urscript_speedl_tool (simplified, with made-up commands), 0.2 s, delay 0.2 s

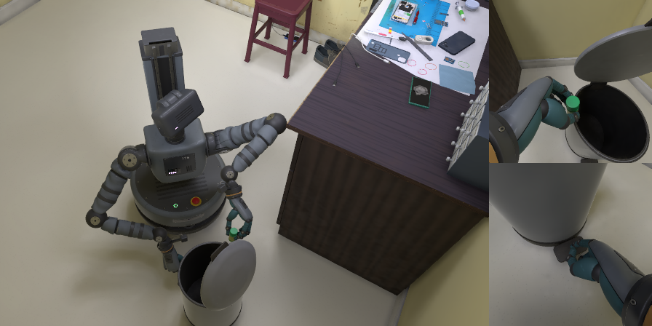R -169 1734 709, 41 87 28, 3 29 -96, 0, tips 33 78 95, 27 110 121, 5 40 64, -10 37 59, -22 37 54. L 34 1347 668, -33 75 -57, -89 -4 46, 18, tips 16 -28 125, 21 -60 125, 4 -61 125, -12 -55 122, -28 -57 110. Camera 1774, 4 80 59, 100 -5 0

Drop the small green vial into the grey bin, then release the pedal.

right: speedl(in_tool([0.000, 0.000, 0.000, 0.00, 0.00, 0.00]), a=5)
right: rq_move(255)
right: set_thumb([0.000, 0.000, 0.000])
right: set_index([0.000, 0.000, 0.000])
right: set_middle([0.000, 0.000, 0.000])
right: set_ring([0.000, 0.000, 0.000])
right: set_little([0.000, 0.000, 0.000])
left: speedl(in_tool([0.067, -0.009, 0.099, -0.36, 0.13, 0.48]), a=5)
left: rq_move(247)
left: set_thumb([0.000, 0.000, 0.000])
left: set_index([0.000, 0.000, 0.000])
left: set_middle([0.000, 0.000, 0.000])
left: set_ring([0.000, 0.000, 0.000])
left: set_little([0.000, 0.000, 0.000])
